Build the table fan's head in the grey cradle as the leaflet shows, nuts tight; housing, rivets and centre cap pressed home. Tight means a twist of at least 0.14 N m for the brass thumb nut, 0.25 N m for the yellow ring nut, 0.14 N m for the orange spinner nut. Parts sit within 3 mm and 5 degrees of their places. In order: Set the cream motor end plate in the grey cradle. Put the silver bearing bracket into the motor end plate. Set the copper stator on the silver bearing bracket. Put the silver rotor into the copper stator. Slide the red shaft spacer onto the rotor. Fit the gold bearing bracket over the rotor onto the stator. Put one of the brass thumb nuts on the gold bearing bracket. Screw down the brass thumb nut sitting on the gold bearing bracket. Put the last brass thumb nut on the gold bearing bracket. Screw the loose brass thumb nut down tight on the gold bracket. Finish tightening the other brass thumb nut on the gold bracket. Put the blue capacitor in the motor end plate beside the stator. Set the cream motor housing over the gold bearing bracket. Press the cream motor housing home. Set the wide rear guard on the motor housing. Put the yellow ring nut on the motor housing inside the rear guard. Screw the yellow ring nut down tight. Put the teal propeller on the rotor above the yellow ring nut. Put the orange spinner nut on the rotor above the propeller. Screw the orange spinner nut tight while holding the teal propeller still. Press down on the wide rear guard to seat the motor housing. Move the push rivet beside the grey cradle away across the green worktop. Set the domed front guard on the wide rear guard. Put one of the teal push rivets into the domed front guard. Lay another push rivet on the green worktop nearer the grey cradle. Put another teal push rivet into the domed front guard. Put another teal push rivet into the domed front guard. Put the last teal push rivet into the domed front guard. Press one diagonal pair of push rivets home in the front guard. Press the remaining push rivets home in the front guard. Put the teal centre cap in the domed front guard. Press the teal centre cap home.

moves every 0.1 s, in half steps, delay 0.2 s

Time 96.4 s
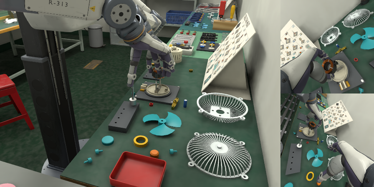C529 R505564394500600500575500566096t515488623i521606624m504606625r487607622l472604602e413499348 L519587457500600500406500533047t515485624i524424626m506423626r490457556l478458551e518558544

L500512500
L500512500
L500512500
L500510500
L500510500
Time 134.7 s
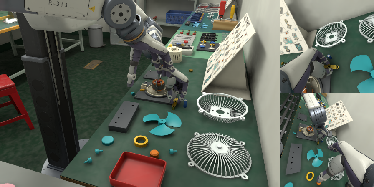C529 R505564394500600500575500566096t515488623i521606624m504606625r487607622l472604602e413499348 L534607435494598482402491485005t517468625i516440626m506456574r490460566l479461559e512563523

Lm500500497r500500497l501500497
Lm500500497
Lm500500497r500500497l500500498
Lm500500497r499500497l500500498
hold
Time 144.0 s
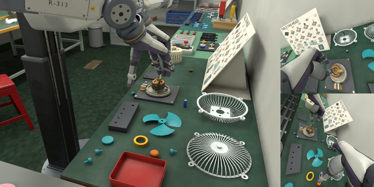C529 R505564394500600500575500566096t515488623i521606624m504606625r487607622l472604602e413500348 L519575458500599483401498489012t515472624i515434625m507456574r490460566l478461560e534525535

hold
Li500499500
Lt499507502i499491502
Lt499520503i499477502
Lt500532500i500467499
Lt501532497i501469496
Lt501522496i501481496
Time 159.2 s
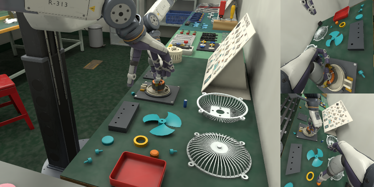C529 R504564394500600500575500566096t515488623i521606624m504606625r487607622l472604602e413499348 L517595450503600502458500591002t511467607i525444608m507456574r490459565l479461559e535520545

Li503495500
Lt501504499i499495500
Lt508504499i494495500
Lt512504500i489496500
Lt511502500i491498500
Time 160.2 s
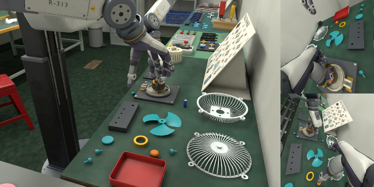C529 R505564394500600500575500566096t515488623i521606624m504606625r487607622l472604602e413499348 L517595450503600502458500591007t519470606i518438608m507456574r490459565l479461559e535520545

Lt498496499
Lt496496499i502504498
Lt495495499i503505498
Lt495495499i504505498
Lt496494498i504506498
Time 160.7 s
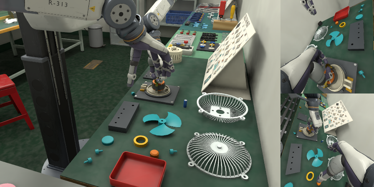C529 R505564394500600500575500566096t515488623i521606624m504606625r487607622l472604602e413499348 L517595450503600502458500591004t518468607i519441608m507456574r490459565l479461559e535520545

Lt496494498i503506498
Li502506498
Lt497499500i503501500
Lt496502500i503497500
Lt496503500i503495501
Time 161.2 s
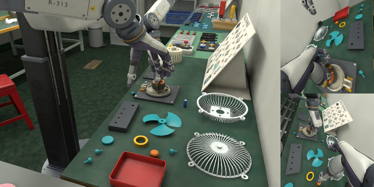C529 R504564394500600500575500566096t515488623i521606624m504606625r487607622l472604602e413499348 L517595450503600502458500591001t510466607i526444608m507456574r490459565l479461559e535520545

Lt499503500i501495500
Lt505503500i496495500
Lt511503500i491495500
Lt512503500i490496500
Lt508501500i493500500
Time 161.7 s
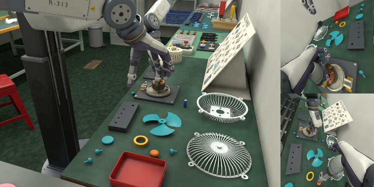C529 R505564394500600500575500566096t515488623i521606624m504606625r487607622l472604602e413499348 L517595450503600502458499591006t508468607i528439608m507456574r490459565l479461559e535520545

Lt503498499i497504499
Lt500495499i500507499
Lt500494499i501507499
Lt499496499i501505499
Lt498496499
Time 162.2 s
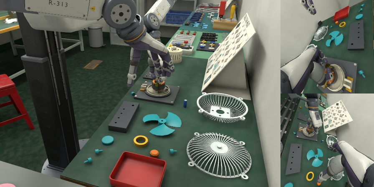C529 R505564394500600500575500566096t515488623i521606624m504606625r487607622l472604602e413499348 L517595450503600502458500591006t519469606i518439607m507456574r490459565l479461559e535520545

Lt497496499i502505498
Lt496496499i503505498
Lt495495498i504505498
Lt495494498i504506498
Lt496494498i503506498
Lt497494498i502506498
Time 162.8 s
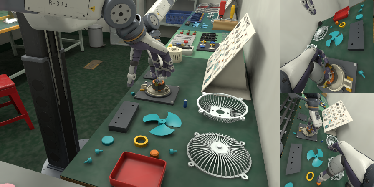C529 R504564394500600500575500566096t515488623i521606624m504606625r487607622l472604602e413499348 L517595450503600502458500591004t515467607i521441608m507456574r490459565l479461559e535520545

Lt498494498
Lt496501500i503498500
Lt495503500i503495501
Lt497504500
Lt503504500i498494500
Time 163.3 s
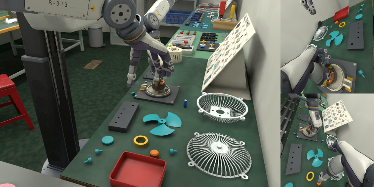C529 R504564394500600500575500566096t515488623i521606624m504606625r487607622l472604602e413499348 L516595450503600502458499591000t509465607i527445607m507456574r490459565l479461559e535520545

Lt509503500i493495500
Lt512503500i489496500
Lt510501500i492499500
Lt505499499i496502499
Lt501496499i499506499
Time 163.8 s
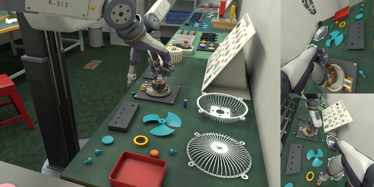C529 R505564394500600500575500566096t515488623i521606624m504606625r487607622l472604602e413499348 L517595450503600502458500591009t514470607i522436608m507456574r490459565l479461559e535520545

Lt500494499i501508499
Lt499495499i501506499
Lt498496499
Lt497496499i501505498
Lt496496499i502505498
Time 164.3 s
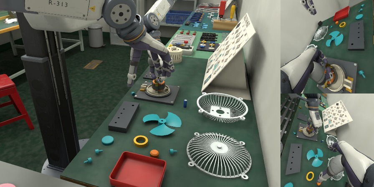C529 R505564394500600500575500566096t515488623i521606624m504606625r487607622l472604602e413499348 L517595450503600502458500591005t519468607i518440608m507456574r490459565l479461559e535520545

Lt496495499i504505498
Lt495495498i504506498
Lt496494498i504506498
Lt496494498i502506498
Lt498494498
Lt496499500i502500500
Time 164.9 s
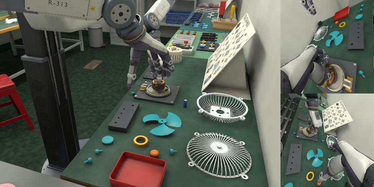C529 R504564394500600500575500566096t515488623i521606624m504606625r487607622l472604602e413499348 L517595450503600502458500591002t513467607i524443608m507456574r490459565l479461559e535520545

Lt495502500i503496500
Li504495500
Lt501504500i501494500
Lt507504499i495495500
Lt511504500i490496500
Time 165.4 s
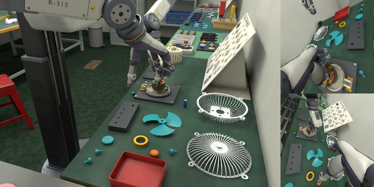C529 R505564394500600500575500566096t515488623i521606624m504606625r487607622l472604602e413499348 L517595450503600502458500591003t506467607i528442608m507456574r490459565l479461559e535520545

Lt511503500i490497500
Lt507500500i494501500
Lt503497499i498505499
Lt500494499i500508499
Lt499494499i501507499
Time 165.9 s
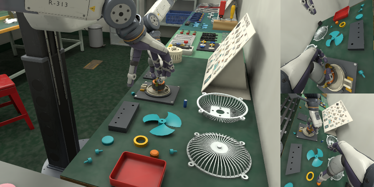C529 R505564394500600500575500566096t515488623i521606624m504606625r487607622l472604602e413499348 L517595450503600502458500591010t519471607i518436608m507456574r490459565l479461559e535520545

hold
Lt498496499
Lt497496499i503505498
Lt496495498
Lt495495498i504506498
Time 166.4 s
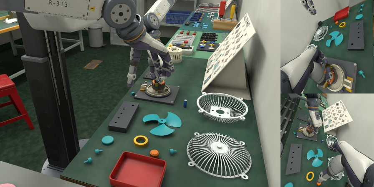C529 R504564394500600500575500566096t515488623i521606624m504606625r487607622l472604602e413499348 L517595450503600502458500591005t518468607i518440608m507456574r490459565l479461559e535520545

Lt495494498i503506498
Lt496494498i503506498
Lt497493498
Lt497498500i503501500
Lt496501500i504498500
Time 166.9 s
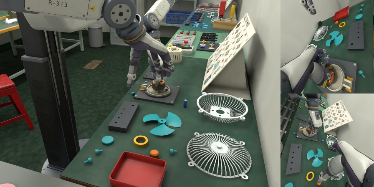C529 R504564394500600500575500566096t515488623i521606624m504606625r487607622l472604602e413499348 L517595450503600502458500591001t511466607i525444608m507456574r490459565l479461559e535520545

Lt495503499i504495500
Lt498503500i502495500
Lt504504500i497495500
Lt509504500i491495500
Lt512503500i489496500
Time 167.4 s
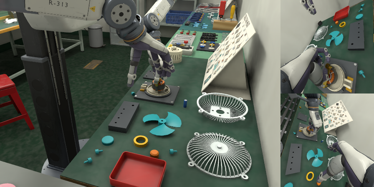C529 R505564394500600500575500566096t515488623i521606624m504606625r487607622l472604602e413499348 L517595450503600502458499591004t507468607i529440608m507456574r490459565l479461559e535520545

Lt509501500i492499500
Lt505498500i497503500
Lt501495499i500507499
Lt500494499i501508499
Lt499495499
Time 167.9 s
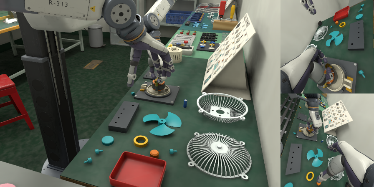C529 R505564394500600500575500566096t515488623i521606624m504606625r487607622l472604602e413499348 L517595450503600502458500591008t519470607i518437608m507456574r490459565l479461559e535520545

Lt498496499
Lt497496498i502505498
Lt496496498i503505497
Lt495495498i504505497
Lt495495499i503506498
Lt496494498i503506498
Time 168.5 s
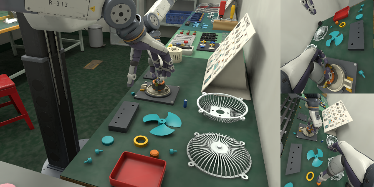C529 R505564394500600500575500566096t515488623i521606624m504606625r487607622l472604602e413499348 L517595450503600502458500591004t516468607i520441608m507456574r490459565l479461559e535520545

Lt497494498i502506498
Lt498494498
Lt497500500i503499500
Lt496502500i504496501
Lt496503500i503495501
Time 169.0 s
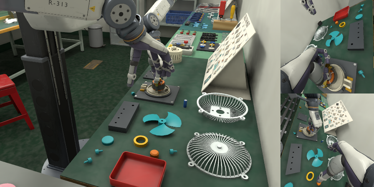C529 R505564394500600500575500566096t515488623i521606624m504606625r487607622l472604602e413499348 L517595450503600502458499591000t510465607i526445607m507456574r490459565l479461559e535520545

Lt501504500i499495500
Lt507504500i493495500
Lt512503500i490496500
Lt510502500i491498500
Lt506499499i495501499
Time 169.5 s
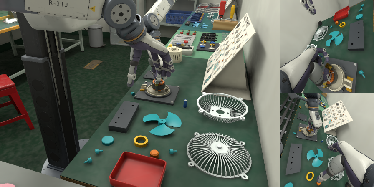C529 R505564394500600500575500566096t515488623i521606624m504606625r487607622l472604602e413499348 L517595450503600502458500591008t511470607i525437608m507456574r490459565l479461559e535520545

Lt502496499i499505499
Lt501494499i501507499
Lt499495499i501507499
hold
Lt497496499i501505498
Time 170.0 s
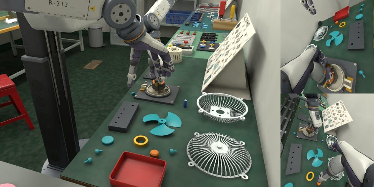C529 R505564394500600500575500566096t515488623i521606624m504606625r487607622l472604602e413499348 L517595450503600502458500591005t519468606i518440608m507456574r490459565l479461559e535520545

Lt496496499i502505498
Lt496495499i504505498
Lt496495498i504506498
Lt496494498i504506498
L500502500t496494498
Lt497494498i501505498
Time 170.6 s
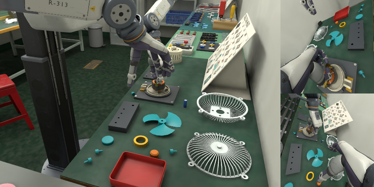C529 R505564394500600500575500566096t515488623i521606624m504606625r487607622l472604602e413499348 L517595450503600502458500591003t515467607i522441608m507456574r490459565l479461559e535520545

Lt496499500i502500500
Lt496502500i504497500
Lt496503500i504496501
Lt499503500i501495500
Lt505503500i495495500
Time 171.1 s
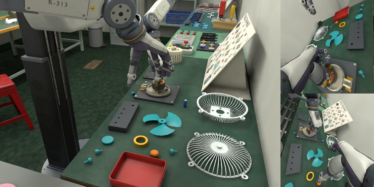C529 R504564394500600500575500566096t515488623i521606624m504606625r487607622l472604602e413499348 L517595450503600502458500591001t508466607i527444608m507456574r490459565l479461559e535520545

Lt511503500i491495500
Lt512503500i490497500
Lt508501500i493500500
Lt503498499i497504499
Lt500495499i500507499
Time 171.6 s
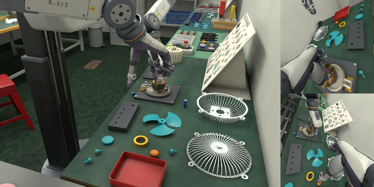C529 R505564394500600500575500566096t515488623i521606624m504606625r487607622l472604602e413499348 L517595450503600502458500591009t516470607i521436608m507456574r490459565l479461559e535520545

Lt500494499i501508499
Lt499496499i501505499
Lt498496499
Lt497496499i502504498
Lt496496499i503505498
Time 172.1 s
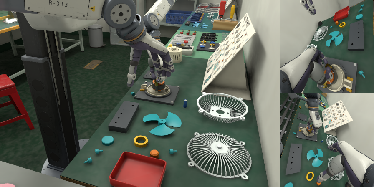C529 R504564394500600500575500566096t515488623i521606624m504606625r487607622l472604602e413499348 L517595450503600502458500591005t519468607i518440608m507456574r490459565l479461559e535520545

Lt496495498i504505498
Lt495495498i504506498
Lt496494498i503506498
Lt497494498
Lt498494498i500505498
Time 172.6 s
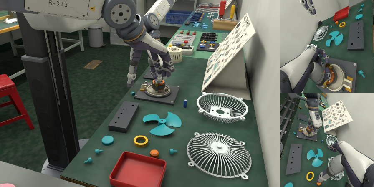C529 R504564394500600500575500566096t515488623i521606624m504606625r487607622l472604602e413499348 L517595450503600502458500591002t513467607i524442608m507456574r490459565l479461559e535520545

Lt496500500i503498500
Lt495503500i504496501
Lt497503500i503495501
Lt503504500i499494500
Lt509503500i493495500
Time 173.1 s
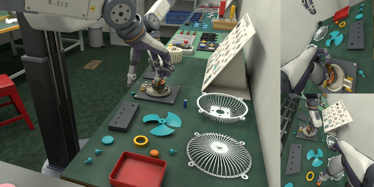C529 R505564394500600500575500566096t515488623i521606624m504606625r487607622l472604602e413499348 L517595450503600502458500591002t507467607i528442608m507456574r490459565l479461559e535520545

Lt512503500i489496500
Li491499500
Lt505499499i496502499
Lt502496499i500506499
Lt500494499i501508499
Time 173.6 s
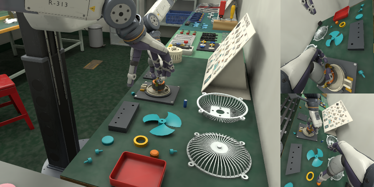C529 R505564394500600500575500566096t515488623i521606624m504606625r487607622l472604602e413499348 L517595450503600502458500591009t518471607i518436608m507456574r490459565l479461559e535520545

Lt499495499i501506499
Lt498496499
Lt497496499
Lt496496499i502505498
Lt496495498i504505497
Lt495495498i504506498
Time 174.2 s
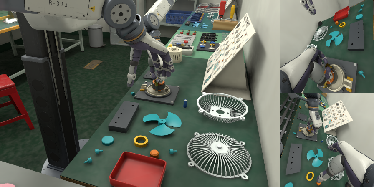C529 R505564394500600500575500566096t515488623i521606624m504606625r487607622l472604602e413499348 L517595450503600502458500591004t518468607i519440608m507456574r490459565l479461559e535520545

Lt496494498i504506498
Lt496494498i502506498
Lt498494498
Lt496499500i502499500
Lt496502500i504496501
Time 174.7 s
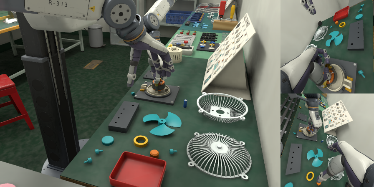C529 R504564394500600500575500566096t515488623i521606624m504606625r487607622l472604602e413499348 L517595450503600502458499591000t511466607i526444607m507456574r490459565l479461559e535520545

Lt496503500i504495501
Lt500504500i500495500
Lt506504500i494495500
Lt511503500i490496500
Lt512502500i491497500
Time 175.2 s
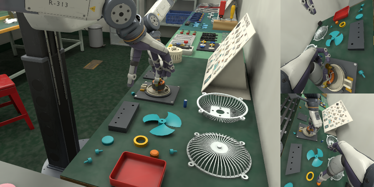C529 R505564394500600500575500566096t515488623i521606624m504606625r487607622l472604602e413499348 L517595450503600502458499591005t507468607i528439608m507456574r490459565l479461559e535520545

Lt507500500i494501500
Lt503497499i498504499
Lt500495499i500507499
Lt499494499i501507499
Li501505499
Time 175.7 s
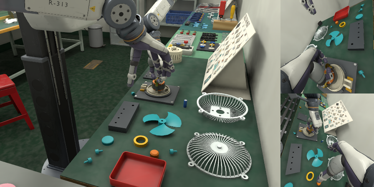C529 R505564394500600500575500566096t515488623i521606624m504606625r487607622l472604602e413499348 L517595450503600502458500591007t519469607i518438608m507456574r490459565l479461559e535520545

Lt498496499
Lt497496498i503505498
Lt495496498
Lt495495498i504506498
Lt495494498
Lt496494498i503506498
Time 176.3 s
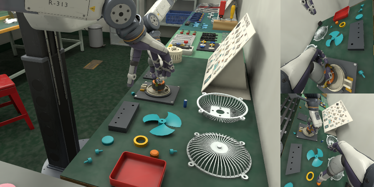C529 R505564394500600500575500566096t515488623i521606624m504606625r487607622l472604602e413499348 L517595450503600502458500591004t517468607i520441608m507456574r490459565l479461559e535520545

Lt497493498
Lt497498500i503501500
Lt496501500i503498500
Lt495503499i504495500
Lt498504500i502495500
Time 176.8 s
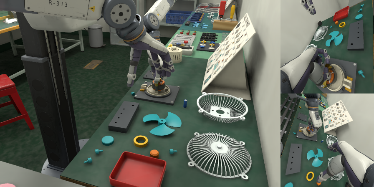C529 R504564394500600500575500566096t515488623i521606624m504606625r487607622l472604602e413499348 L516595450503600502458499591000t510465607i526445608m507456574r490459565l479461559e535521545

Lt504504500i497495500
Lt510503500i492495500
Lt512503500i489496500
Lt509501500i493499500
Lt504498500i496503500
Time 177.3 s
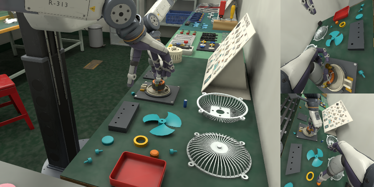C529 R505564394500600500575500566096t515488623i521606624m504606625r487607622l472604602e413499348 L517595450503600502458500591008t511470607i525438608m507456574r490459565l479461559e535520545

Lt501495499i500507499
Lt500494499i501508499
Lt499495499
Lt498496499i501505498
Lt497496498i502505498
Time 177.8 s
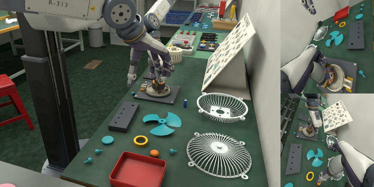C529 R505564394500600500575500566096t515488623i521606624m504606625r487607622l472604602e413499348 L517595450503600502458500591005t519468607i518440608m507456574r490459565l479461559e535520545

Lt496496498i503505497
Lt495495498i503505498
Lt495494499i503506498
Lt496494498i503506498
Lt497493498
Lt498494498i501505498
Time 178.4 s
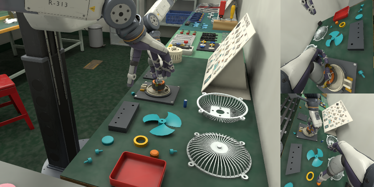C529 R504564394500600500575500566096t515488623i521606624m504606625r487607622l472604602e413499348 L517595450503600502458500591003t514467607i522441608m507456574r490459565l479461559e535520545

Lt496500500i503499500
Lt495502500i504496501
Lt496503500i504495501
Lt501504500i499494500
Lt508504500i494495500
